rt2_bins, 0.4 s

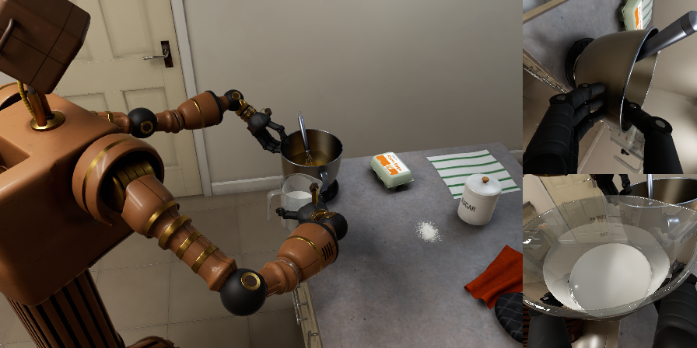R 510 -405 171, 43 77 -47, 84 -53 -10, 107, tips 0 -62 146, 23 68 147, 0 63 148, -23 59 147. L 737 -172 177, 14 -81 -57, 10 -56 82, 19, tips 0 19 145, 23 -16 147, 0 -17 146, -23 -12 146. Camera -361 -1019 1193, 58 50 -64, 62 -78 -5

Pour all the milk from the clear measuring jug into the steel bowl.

0 134 186 151 135 137 132 70 128 128 128 128 128 128 128 128 128 128 128 128 127 127 128 128 128 128 247 128 128 128 128 128 128 128 128 128 128 128 128
